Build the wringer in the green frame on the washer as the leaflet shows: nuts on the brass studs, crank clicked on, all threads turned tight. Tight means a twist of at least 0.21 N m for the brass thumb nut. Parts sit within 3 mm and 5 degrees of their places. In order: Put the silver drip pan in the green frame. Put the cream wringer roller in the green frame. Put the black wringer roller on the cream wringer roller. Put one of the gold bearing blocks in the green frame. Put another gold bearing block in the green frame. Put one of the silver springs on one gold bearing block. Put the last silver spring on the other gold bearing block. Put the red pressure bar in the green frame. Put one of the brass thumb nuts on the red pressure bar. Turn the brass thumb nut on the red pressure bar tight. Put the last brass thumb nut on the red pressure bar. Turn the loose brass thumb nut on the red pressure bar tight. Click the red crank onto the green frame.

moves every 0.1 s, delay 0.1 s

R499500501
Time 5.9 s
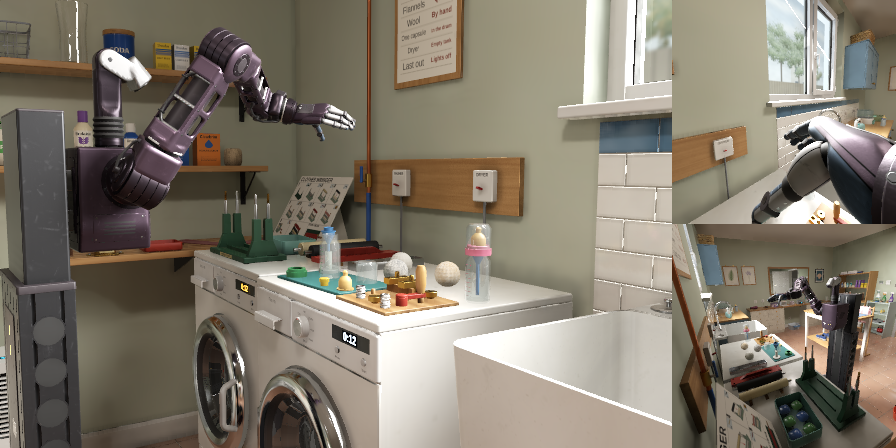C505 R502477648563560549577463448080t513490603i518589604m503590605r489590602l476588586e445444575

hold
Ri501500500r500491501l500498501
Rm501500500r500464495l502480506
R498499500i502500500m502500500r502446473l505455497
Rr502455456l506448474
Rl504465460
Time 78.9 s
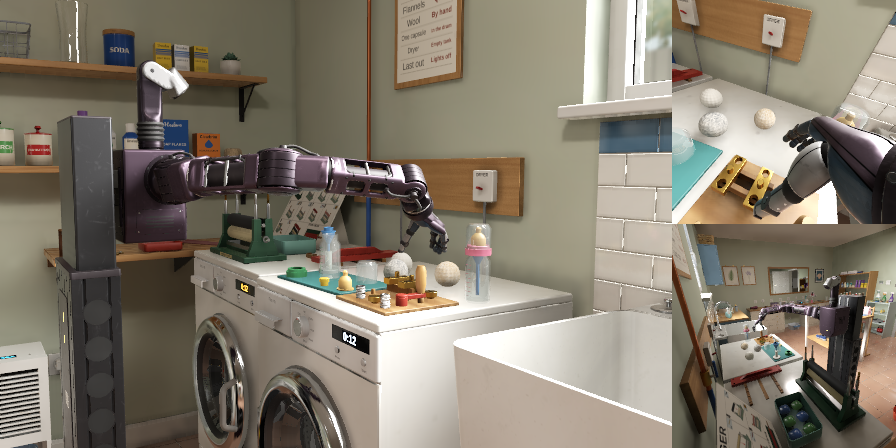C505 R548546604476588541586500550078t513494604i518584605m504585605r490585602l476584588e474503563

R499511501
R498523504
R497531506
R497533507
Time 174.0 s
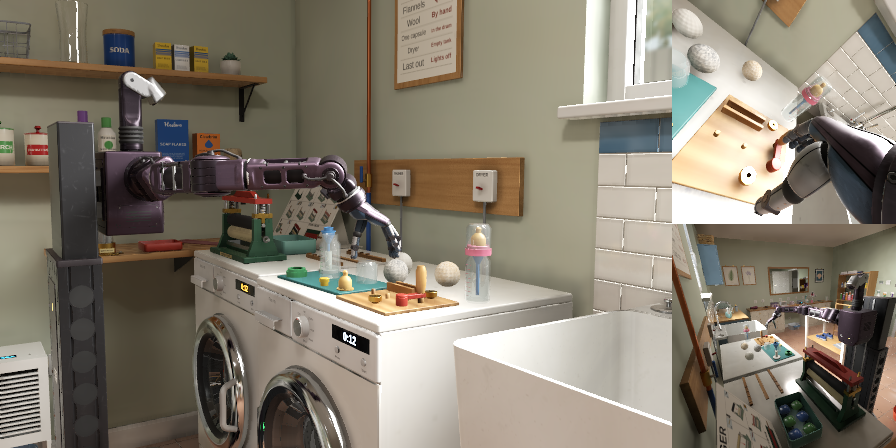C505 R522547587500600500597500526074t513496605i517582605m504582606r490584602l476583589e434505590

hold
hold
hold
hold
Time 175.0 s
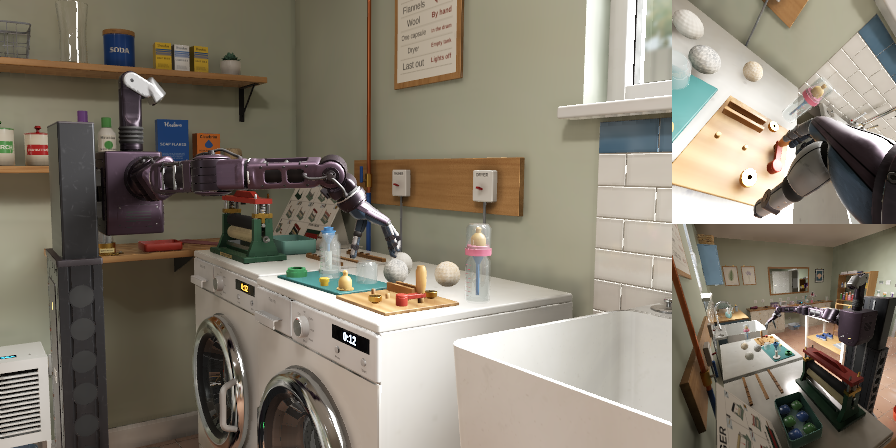C505 R522547588500600500597500526079t513494604i518586605m504584606r490567601l477576591e434505590

Rl504475460
Rl501494474
Rl500500489
R499500501t500504501i500496501m501496499r500500498l500501496
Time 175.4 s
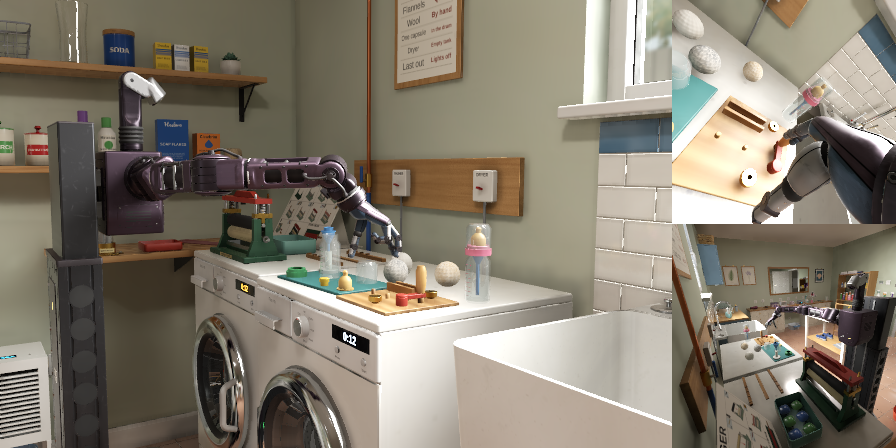C505 R522547588500600500597500526080t513490603i520589604m505589606r492534558l482532554e434505590

R499506501t500511501i500489501m501489499
R500513502i500487501m500489500
R500519502t500513500i500489500m500488500
R500523502t500511500i500490500m500489501
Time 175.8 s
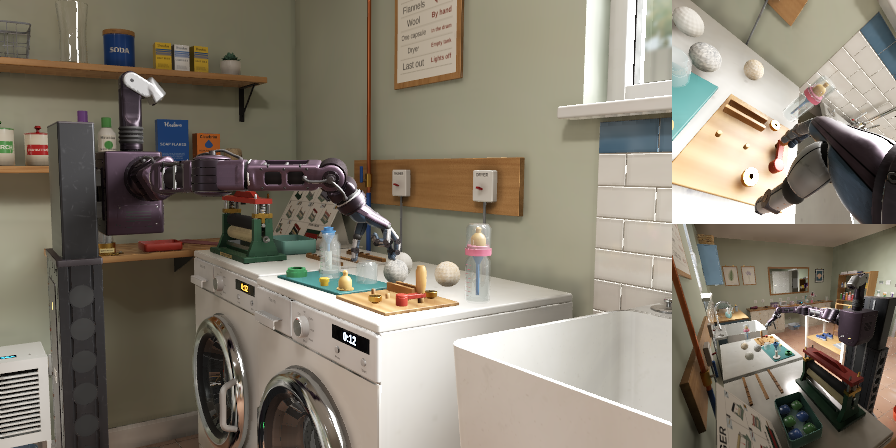C505 R522550588500600500597500526068t513499605i520579606m505580605r492534556l482533551e434505590

R500524502t500511500i500496500m500494499r500500499l500500499
R500524502500499500500t500504500m500497500
R500522502t500512499i500495500m500494499
R500521502t502527494i499486498m500486497r500500498l501500498
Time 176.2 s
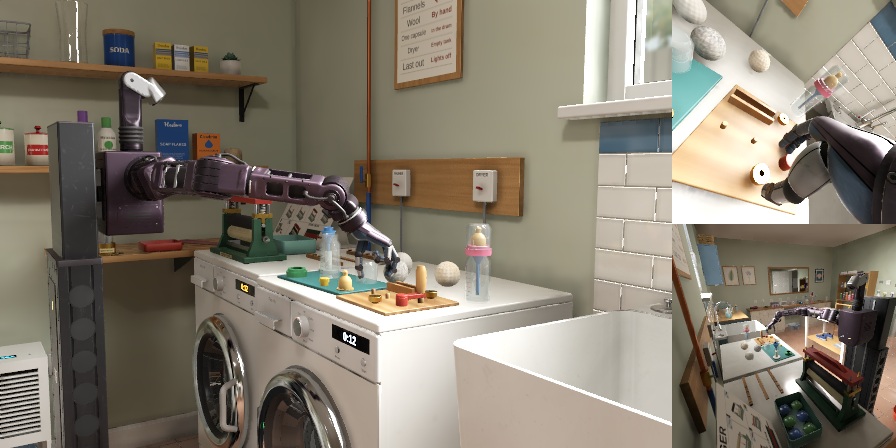C505 R523559588500600500597500526048t513510605i520571606m505571605r492534555l482533550e436506591

R499518501t500503500i500499500m500498500r500500501l501500500
R499516501t500491501i500502500m500503501r500500501
R499513502
R499510502l500500501
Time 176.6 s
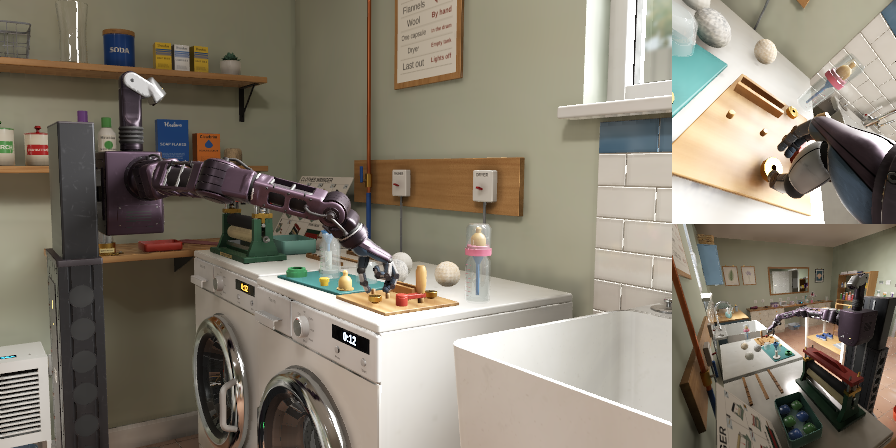C505 R523568588500600500596500527033t513520604i519566605m505565605r492534555l482533549e438508593

R498506501
hold
hold
hold
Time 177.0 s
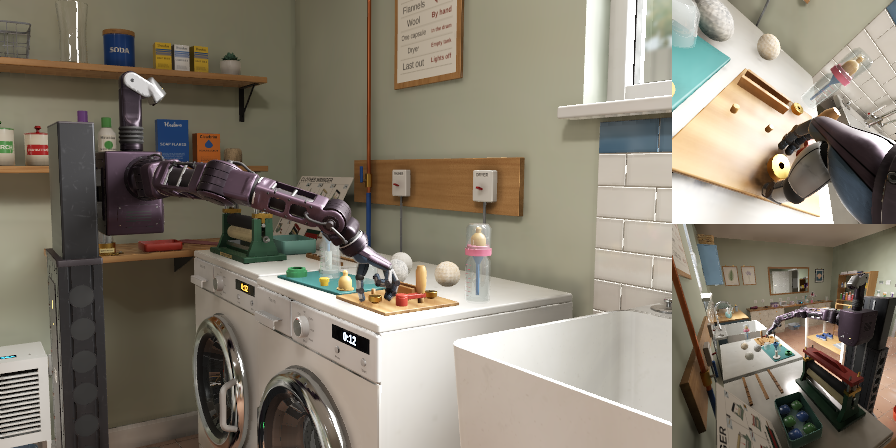C505 R523571588500600500596500527045t513510605i519568605m505568605r492534556l482533550e438509594

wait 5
R499498502
hold
hold
R498499502
hold
hold
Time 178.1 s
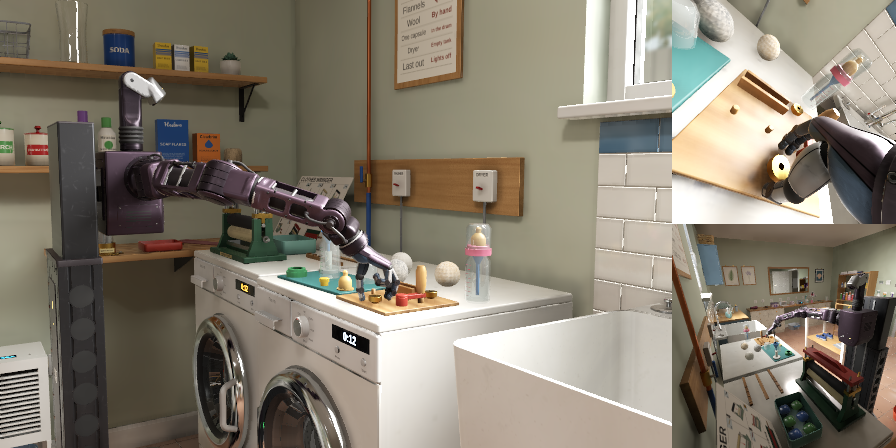C505 R523571589500600500596500527045t513510605i519568605m505568605r492534556l482533550e438509594

Rt500512500i500490500m500489500
Rt500513500i500488500m500488500
Rt500509500i500492500m500491500
Rt500506499i500497499m500497499r500500499l500500499
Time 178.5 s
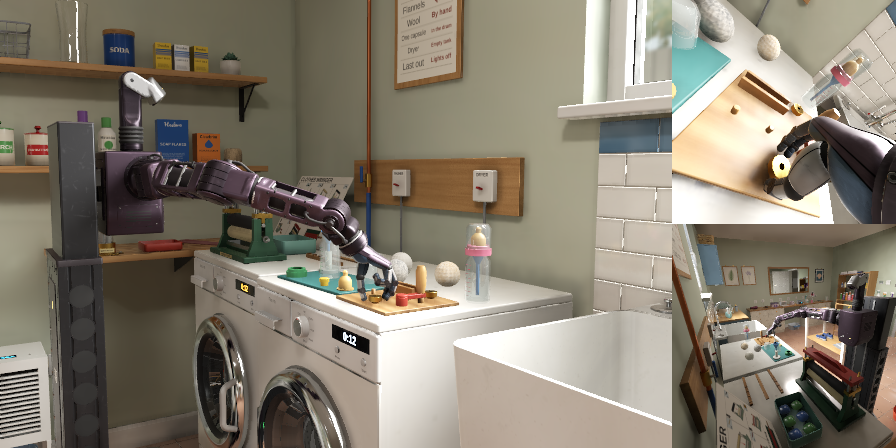C505 R523571589500600500596500527030t513518605i520561606m505561606r492534556l482533550e438509593

Rt500510497i500496499m500496498r500500498l500500498
Rt501515495i500494498m500493497r500500497
Rt501513496l501500498
Ri499494499m499491497r500500498l501500498
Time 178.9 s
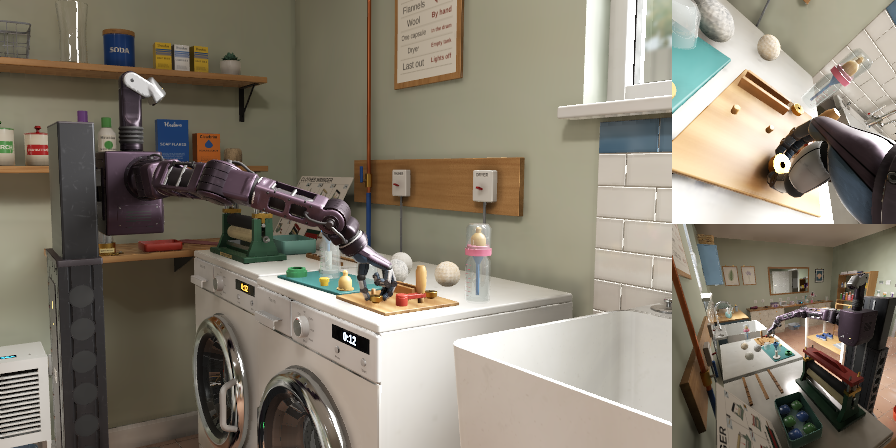C505 R523571589500600500596500527021t513523604i520557605m505559605r492534554l482533549e438509593

Rt500509498i499496499m499492498r500500498
Rt500507498m500493498r500500498l500500498
Ri500497499m500494498r500500498l500500498
R499497501r500500498
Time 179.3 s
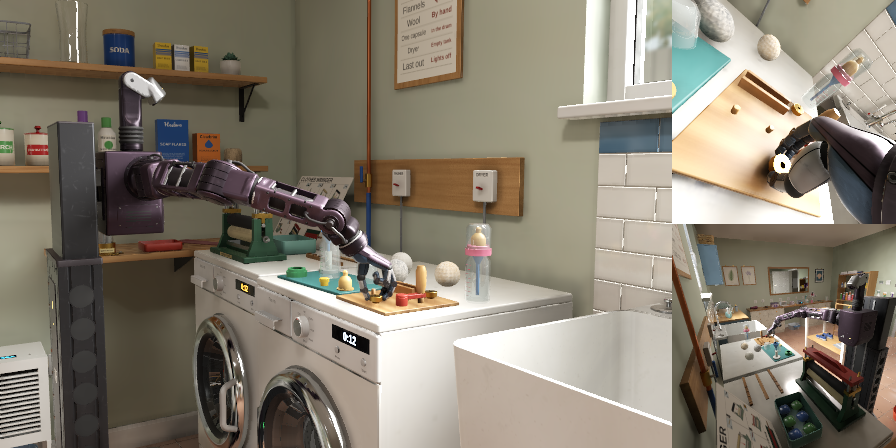C505 R523571589500600500596500527021t513523604i520556605m505558605r492533552l483533547e438509593

R499489501t500509498i500498500r500500498l500500498
R498479502
R495472509500496500500
R492468519501491500500r500501499l500501499
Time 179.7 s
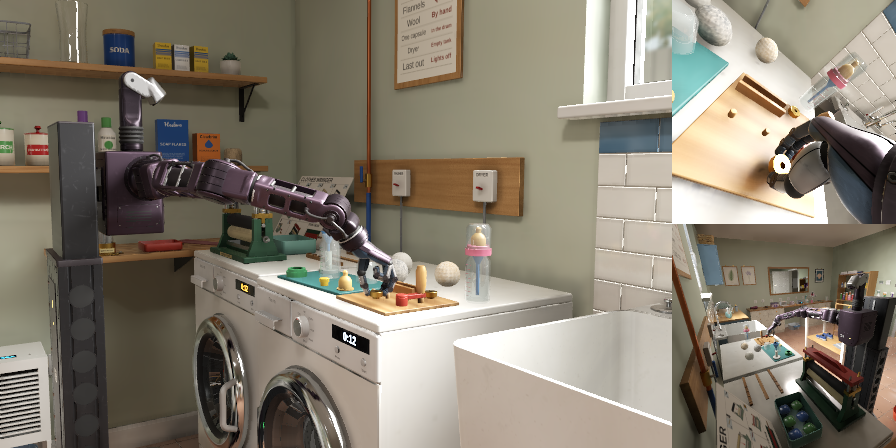C505 R523567589500600500596500527021t513523604i520556605m505558605r492533549l482533544e437508593

R486467535502487501500
R481469548502485502500t500511498i499496499m500493498
R477472556501485503500t500512497i499495499r499501499l500501499
R476474559501485503500t500513496m500492497
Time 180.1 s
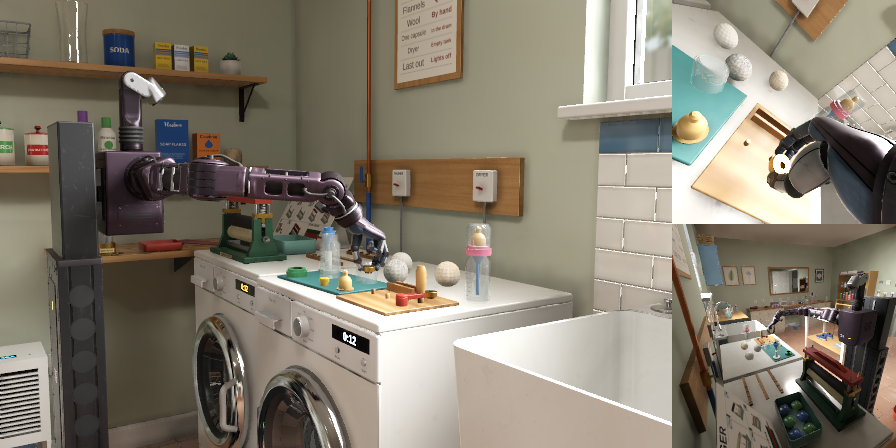C505 R518554601499600502591500542021t513523604i520556605m505558605r492534548l482534544e432507588

R475476561502486503500t500514496i499494498m500491497
R475477561502486502500r500501499
R474479560501487502500
R473479562501487502500
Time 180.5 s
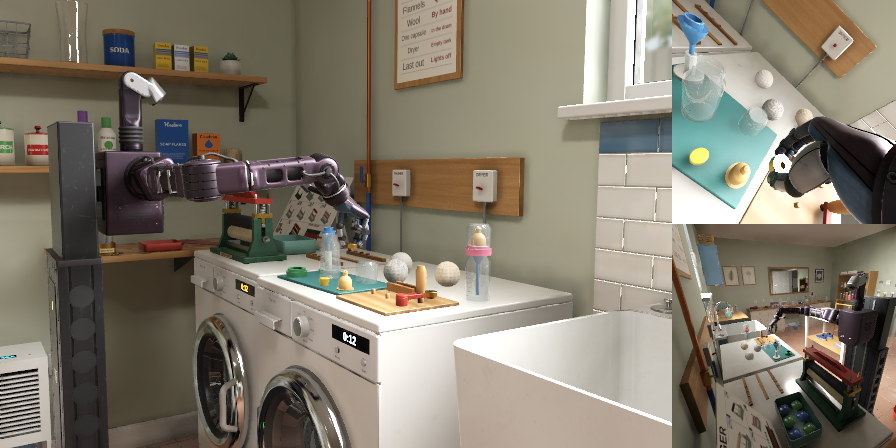C505 R509545624496600502581502558020t513523604i519555605m505558605r491535547l482535543e430507587

R473480561501487502500
R473480561501487502500
R472480561501487502500
R471480561500488501500
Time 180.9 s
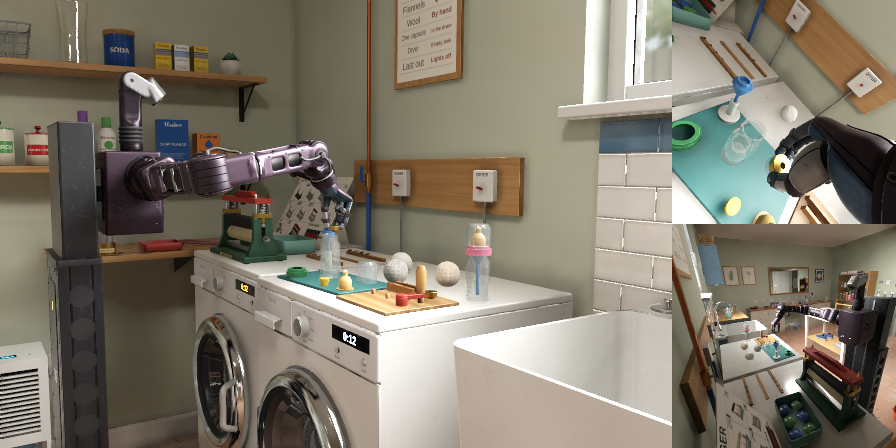C505 R498536648494600502570503572020t513523604i519555605m505558605r492536547l482535543e434504590

R471481560500488501500e518481520
R471481559500488500500
R470481559501489500500
R469482559501489500500
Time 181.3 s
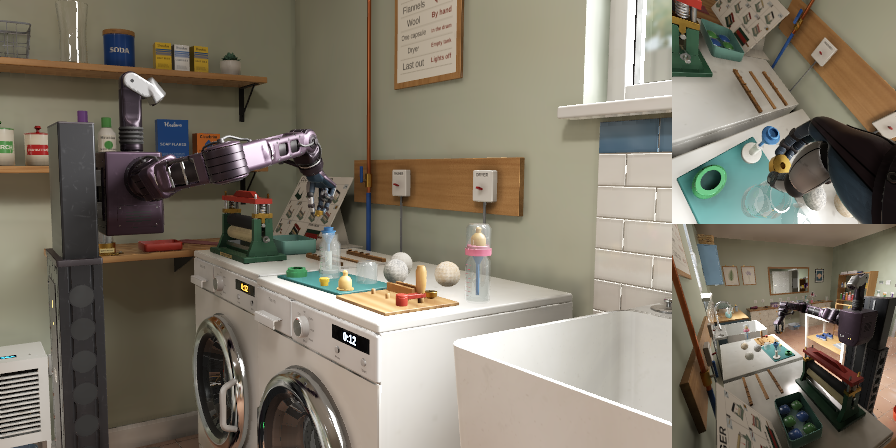C505 R487528672493600500556504583020t513523604i519555605m505558605r492536547l482535543e442497598

R469482559500488499500
R468481559500489499500e517474537
R468481559501489499500
R468482558501489499500
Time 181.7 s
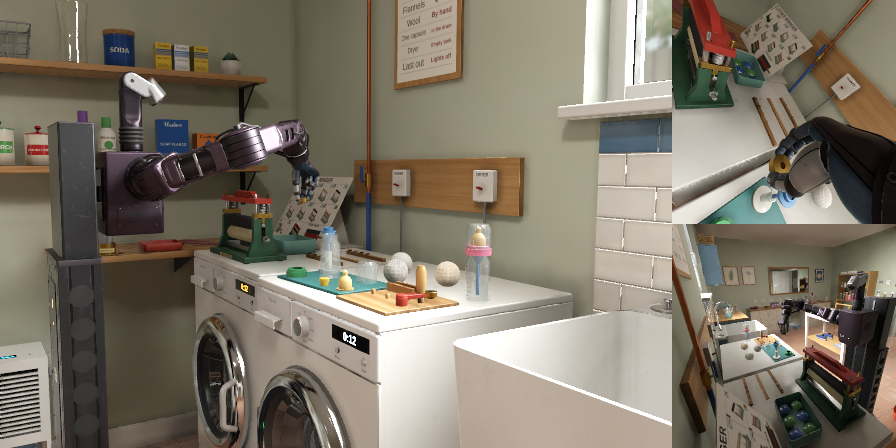C505 R475521696494600499543504590020t513523604i519555605m505558605r492536547l482535543e450488612

R468483557501489498500
R467483557501490498500e507478548
R466483557501490498500e503477551
R467483556501490498500e500481551
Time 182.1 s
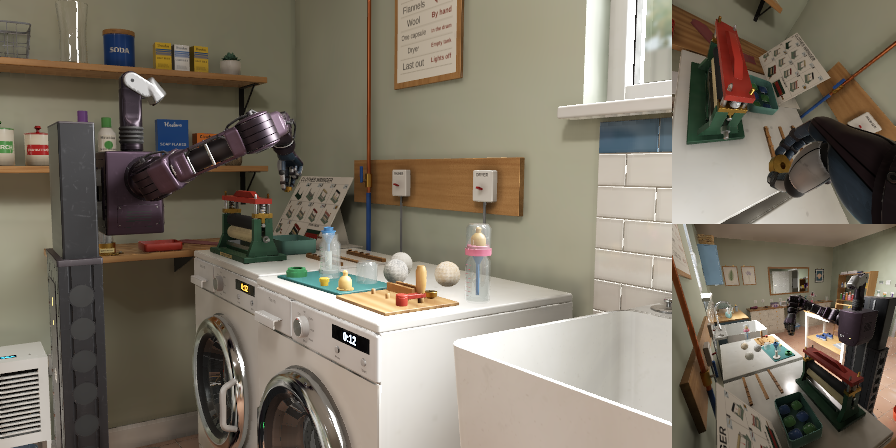C505 R462514719497600498529503596020t513523604i519555605m505558605r492536547l482535543e454478631

R468485553501490498500e498485550
R471487548501491499500e496489545
R477489539501492499500t499513497r500501500e495492537
R482491530501494500500
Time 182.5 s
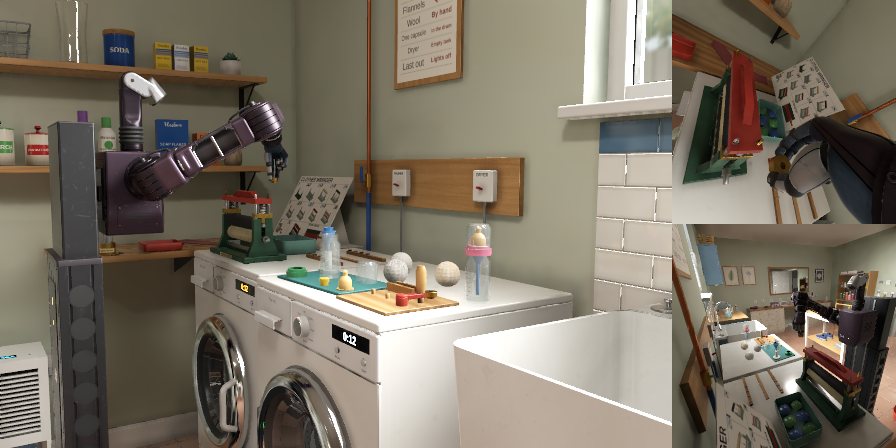C505 R450508741499600498516502599020t513523604i519555605m505558605r492536547l482535543e454471652

R488494519501496500500
R492496512501497500500
R495498506
Rt500512496i500496499
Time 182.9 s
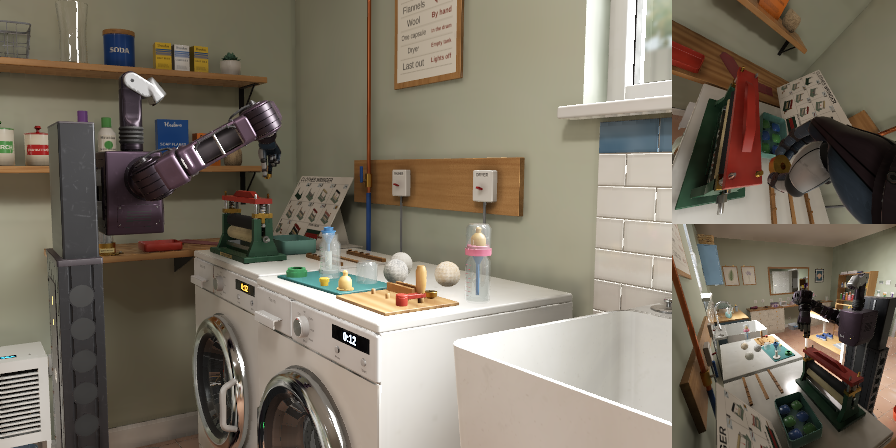C505 R445506750499600499509501600021t512523605i519555604m505558605r492536547l482535543e452470661

Rt500511497m500492498
R499499500
Rt501512497
Rm500492497 B500503503
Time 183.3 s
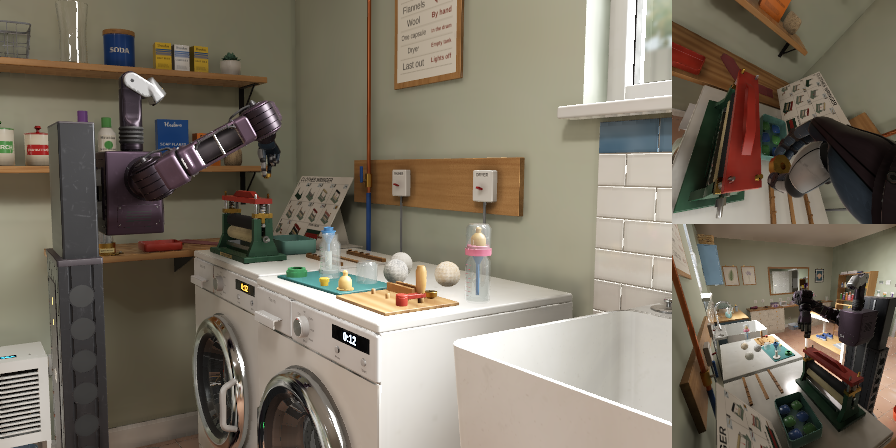C505 R444506750499600499508501600021t512523604i520555604m505558605r492536547l482535543e452470661

Rt501511497 B502514514
B503529529
B504543543
B504553553
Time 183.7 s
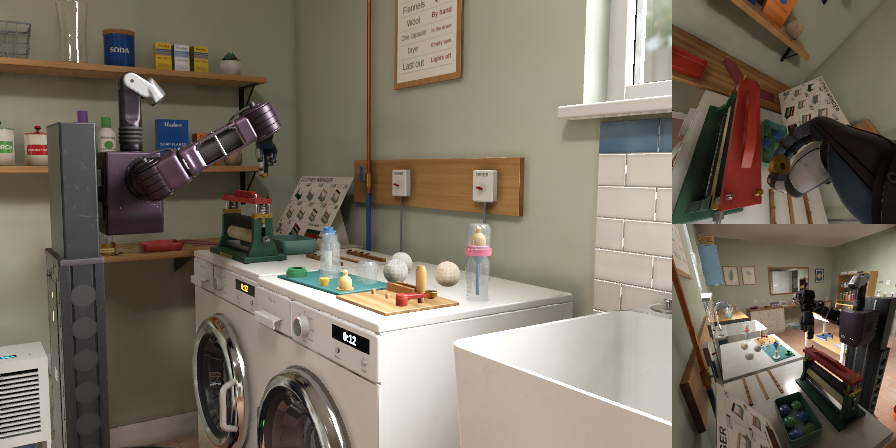C505 R440505758499600500504500600021t513522604i520555604m505557605r492536547l482535543e450470671

B504557557
B504554555
B504545546
B503532533
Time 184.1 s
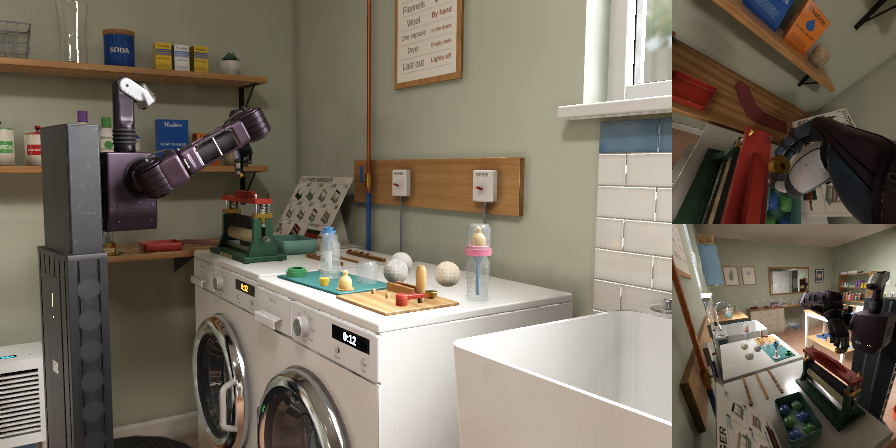C505 R413506794499600499488501599021t513522604i520555604m505557605r492536547l482535543e439470707

Rt500509498i499497500m500494498 B502517517
Ri499498500
Rt501510498i499497500
Ri499497499
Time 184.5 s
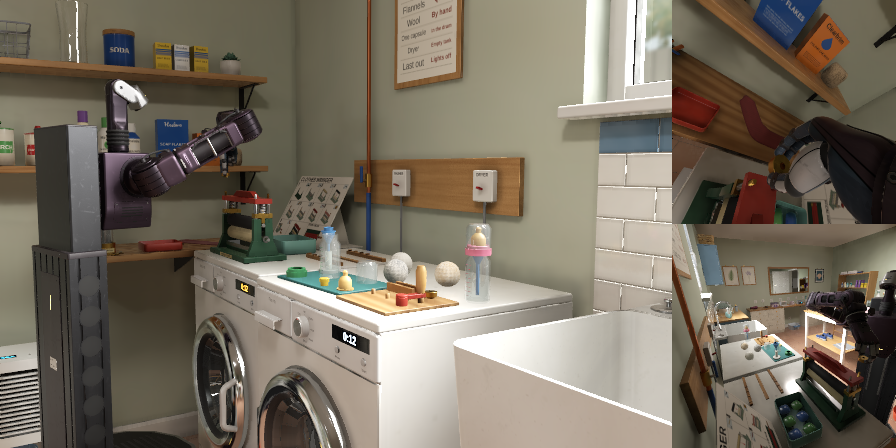C505 R402505805500600499482501598021t513522604i520555605m505558605r492536547l482535543e433470721

hold
Rt500508498m500495498
Ri500498499
hold
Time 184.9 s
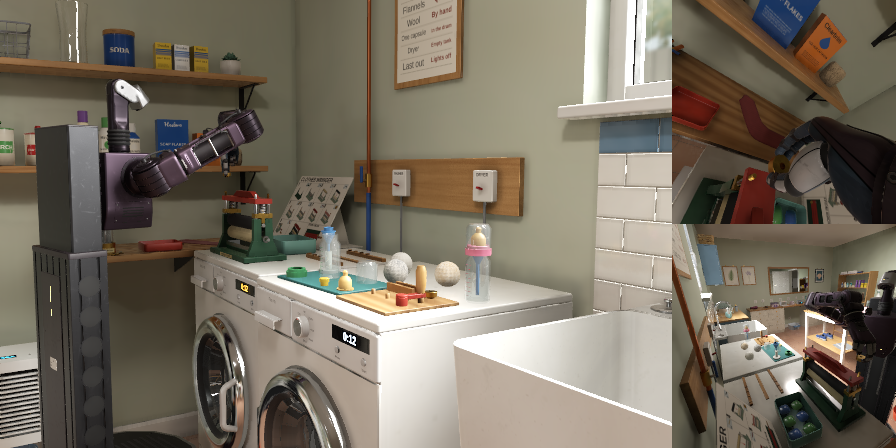C505 R403505804499600499482501598021t513522605i519555605m505557605r492536547l482535543e433470721

Ri500497499m500494498
Rt500511497i499496499m500493498
Rt501514496i499495499m500492497
hold
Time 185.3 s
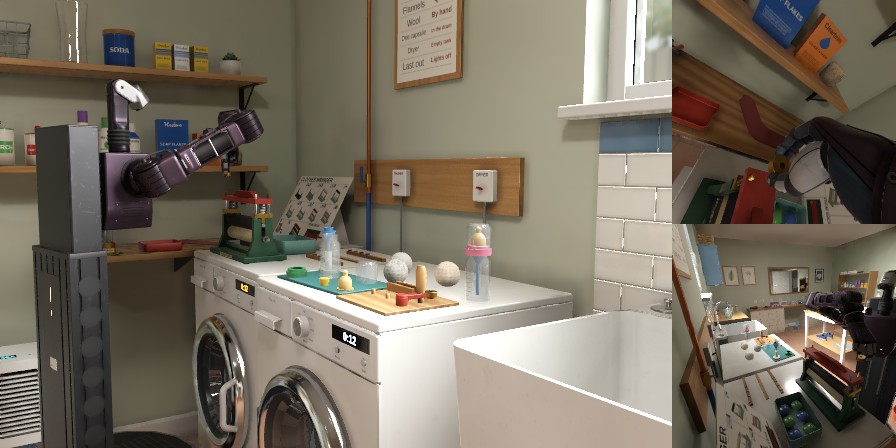C505 R403505804499600499482501598021t513522605i520555605m506558605r492536547l482535543e433470720

hold
Rt500513497
hold
Rt500512497
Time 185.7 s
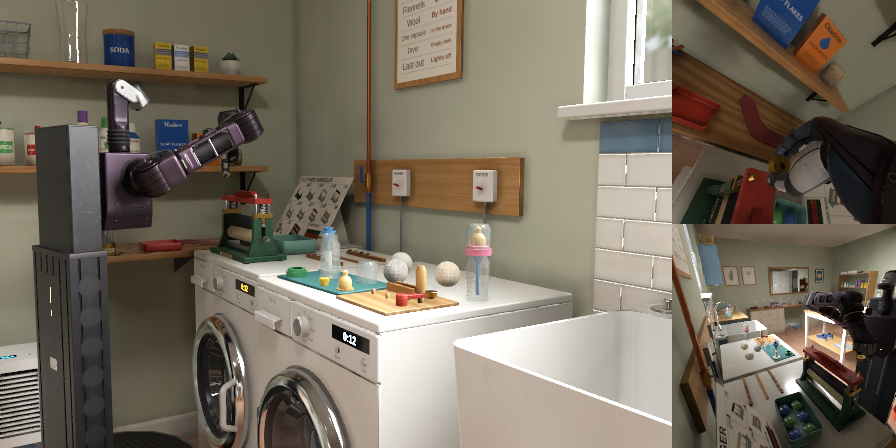C505 R403505804499600499482501598021t513523604i519555605m506558605r492536547l482535543e433470720

Rt500511497m500493498
Rt500510497i500496499m500494498
Rt500509498i500497499
hold
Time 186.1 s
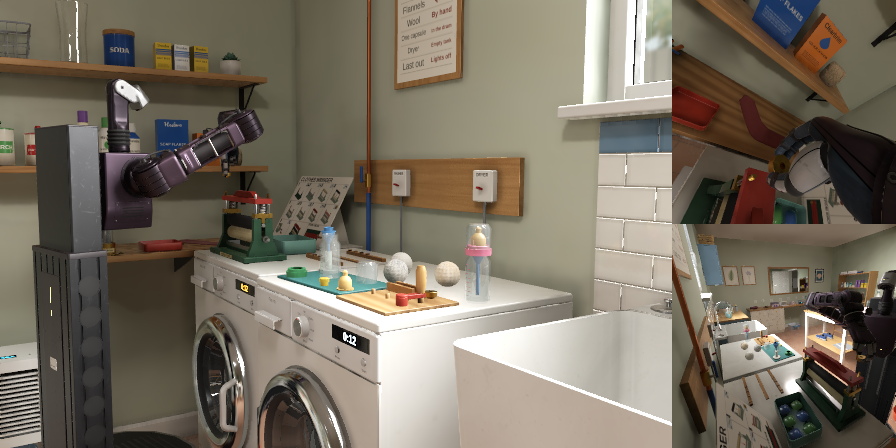C505 R403505804499600499482501598021t513522605i520555605m506558605r492536547l482535543e433470720

hold
Rt501510498
hold
R498500499
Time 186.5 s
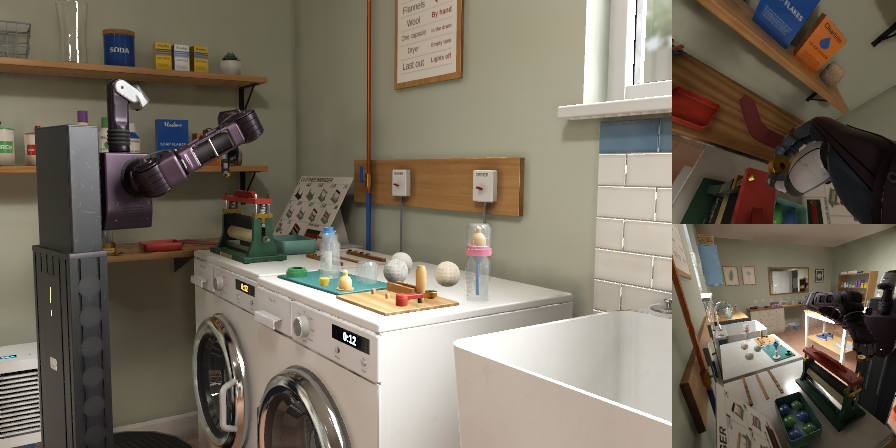C505 R403505804499600499482501598021t513522605i520555605m506558605r492536547l482535543e433470720

hold
hold
hold
R496504500
R494509499t500509498m499494498
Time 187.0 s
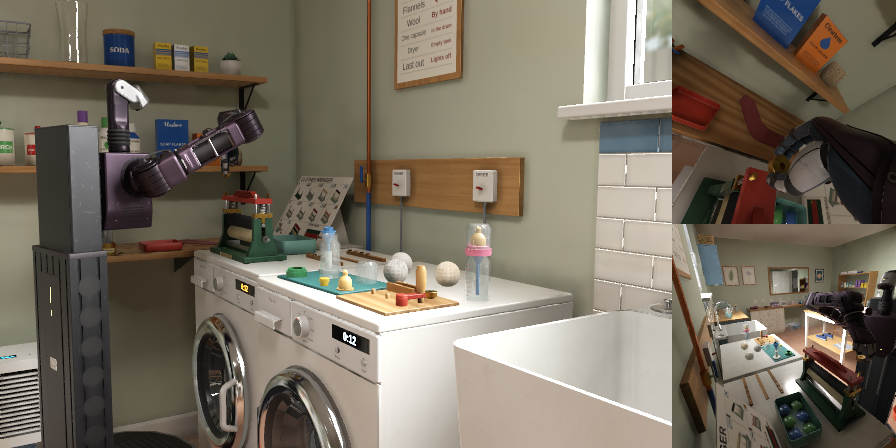C505 R403506804499600499482501598021t513522605i520555605m506558605r492536547l482535543e433470720

R495511499
R497511499t500508498
R498510500
R498510500
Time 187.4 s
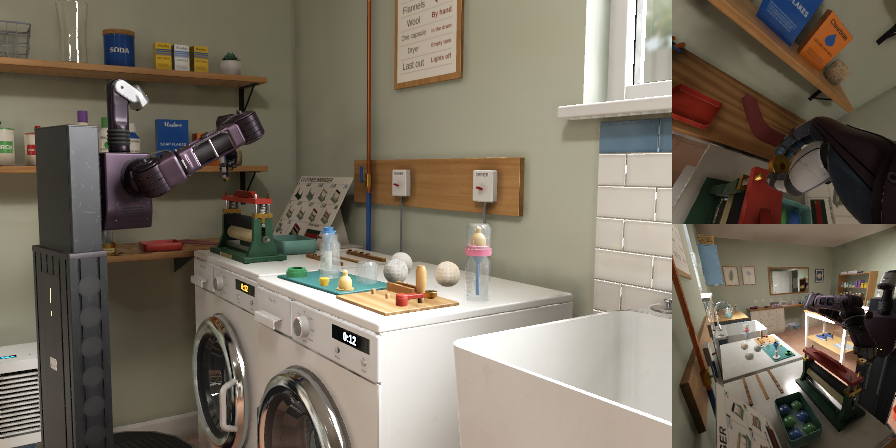C505 R402510804499600499482501598021t513522605i520555605m505558605r492536547l482535543e434472720

R499510500t500506499i499498500m500495499
R499510500t500507499r500499501l500500501
R499510500t500507498
R499510500
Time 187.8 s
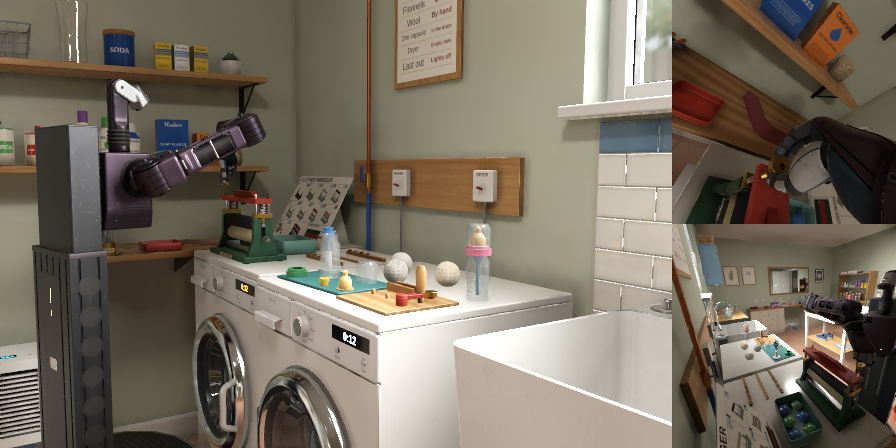C505 R402514804499600499482501598022t513522605i519555605m505557605r492536547l482535543e435473721

R498511500t500505499i500499500m500497499r500500501l501500501
R498510500r500500502l501499502
R498510500m500496498
R499510500
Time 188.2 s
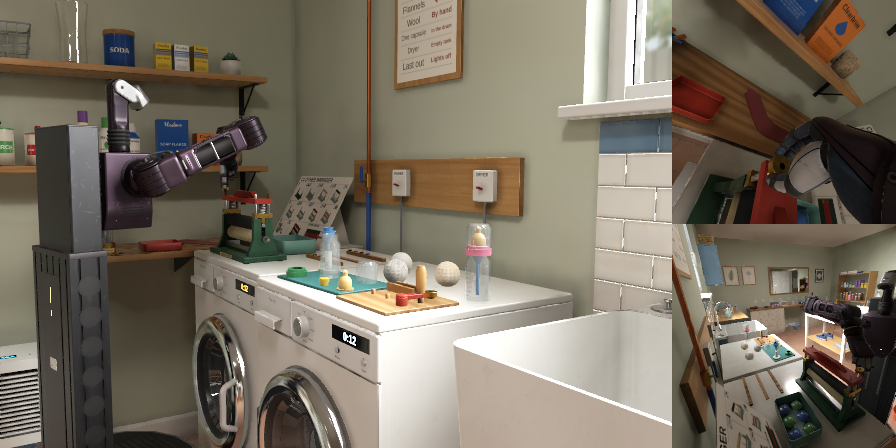C505 R402518804499600499482501598022t513522605i520555605m505558606r492535549l482534544e436475721

R499506501500505500500e498496500
R499502501500512500500m500498500e494488500
R498501501500520500500t499507499m500497500
R498501501500526499500t500508498i500499499
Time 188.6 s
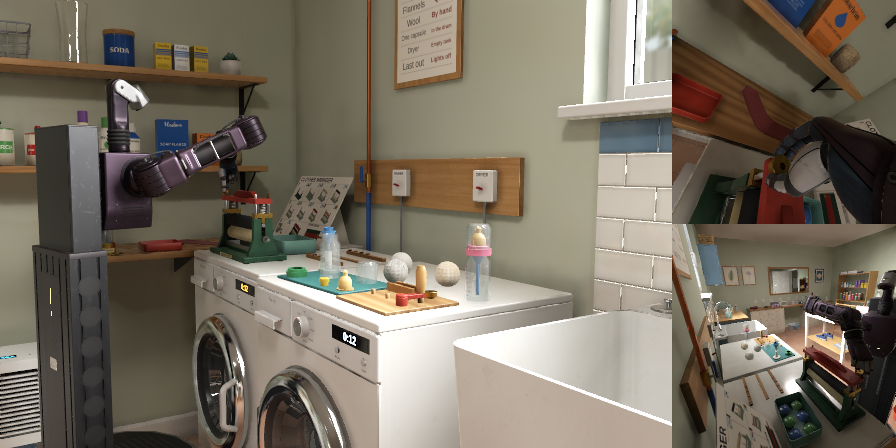C505 R402521804499600499490500599022t513521605i520555605m505557605r492535550l482534545e435474721

R499501502500532499500m500496499
R499501502500534500500t501506499m500497499
R499501502500535500500t502508499m500495499e477480514
R499501502500534500500t502512497i499497499m500493498r500500499l500501499
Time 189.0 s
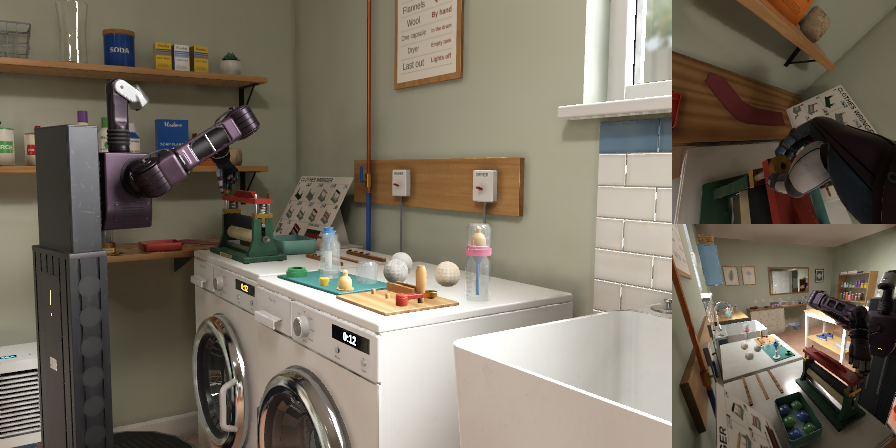C505 R402521804499600500530500595022t512521605i520555605m505558605r492535550l482534545e429467724

R499500502500531499500t503515496i499495499m500492497r500500498
R499500501500527499500t502514496l500501498
R499500501500520500500t502512497i500496500m500493498r500501498e482490511
R499500501500513500500t502511497i500497499m500494498
